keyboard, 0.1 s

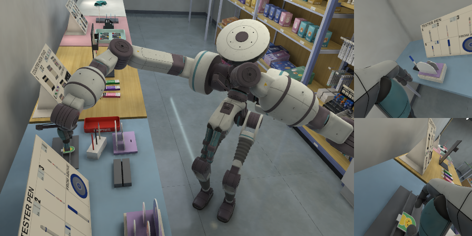R -432 835 1008, 0 100 2, -30 -1 95, 28, tips 24 25 134, 24 91 136, 8 54 93. L 176 597 760, 0 100 0, 50 0 87, 119, tips 22 14 152, 30 -130 154, 6 -130 154. Base. Camera 887, 4 55 84, 100 -8 0

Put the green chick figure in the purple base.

R> f2 x1
